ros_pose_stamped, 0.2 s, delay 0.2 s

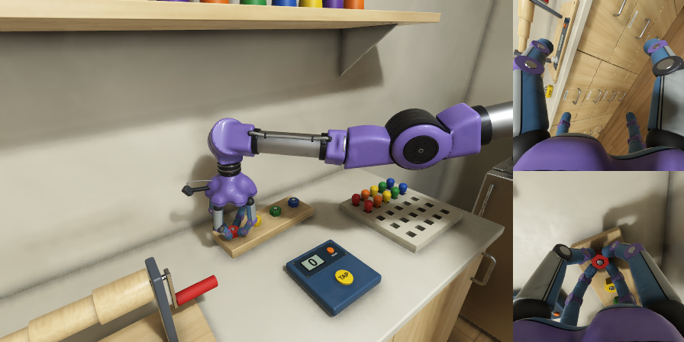R 777 -439 52, 2 -1 -100, -47 -88 -1, 28, tips 0 -22 179, 26 -3 179, 8 25 178, -20 4 177. L 693 356 40, 34 -78 -52, -94 -26 -22, 195, tips 0 110 179, 110 0 179, 0 -110 179, -110 0 179. Camera 685 167 519, 3 -90 -43, -100 -1 -4
right_pose: {position: {x: 0.7774, y: -0.4394, z: 0.0521}, orientation: {x: -0.969, y: 0.245, z: -0.012, w: 0.000}}
right_gripper: {position: 0.0276}
right_thumb: {thumb_x: 0.0000, thumb_y: -0.0224, thumb_z: 0.1787}
right_index: {index_x: 0.0256, index_y: -0.0031, index_z: 0.1785}
right_middle: {middle_x: 0.0080, middle_y: 0.0248, middle_z: 0.1777}
right_ring: {ring_x: -0.0201, ring_y: 0.0042, ring_z: 0.1772}
left_pose: {position: {x: 0.6934, y: 0.3563, z: 0.0396}, orientation: {x: 0.662, y: -0.569, z: 0.439, w: 0.213}}
left_gripper: {position: 0.1954}
left_thumb: {thumb_x: 0.0000, thumb_y: 0.1098, thumb_z: 0.1788}
left_index: {index_x: 0.1099, index_y: 0.0000, index_z: 0.1788}
left_middle: {middle_x: 0.0000, middle_y: -0.1099, middle_z: 0.1788}
left_ring: {ring_x: -0.1099, ring_y: 0.0000, ring_z: 0.1788}

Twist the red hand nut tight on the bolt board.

right_pose: {position: {x: 0.7767, y: -0.4397, z: 0.0481}, orientation: {x: -0.962, y: 0.272, z: -0.011, w: 0.000}}
right_gripper: {position: 0.0127}
right_thumb: {thumb_x: 0.0010, thumb_y: 0.0056, thumb_z: 0.1617}
right_index: {index_x: -0.0134, index_y: 0.0018, index_z: 0.1525}
right_middle: {middle_x: -0.0065, middle_y: -0.0122, middle_z: 0.1522}
right_ring: {ring_x: 0.0120, ring_y: -0.0044, ring_z: 0.1552}
left_pose: {position: {x: 0.6937, y: 0.3562, z: 0.0394}, orientation: {x: 0.662, y: -0.569, z: 0.439, w: 0.213}}
